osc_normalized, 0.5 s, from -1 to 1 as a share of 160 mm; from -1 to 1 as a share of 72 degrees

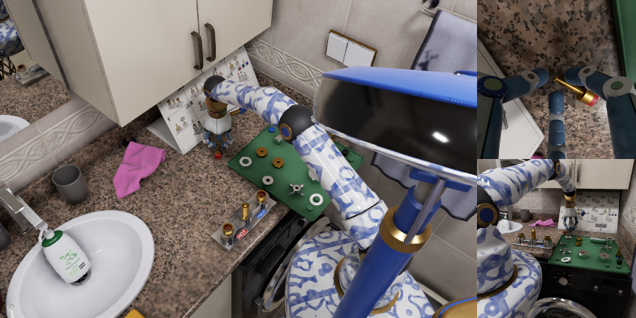R 655 239 30, 7 -2 -100, -96 28 -7, 21, tips 0 -18 147, 16 9 147, -16 9 147. Base. Camera -260 428 1071, 61 -17 -77, -26 -97 1

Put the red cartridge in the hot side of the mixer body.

[0.001, -0.001, -0.073, 0.000, 0.000, 0.000, 0.70, 0.000, 0.000, 0.000, 0.000, 0.000, 0.000, 0.000, 0.000, 0.000, 0.000, 0.000, 0.000]
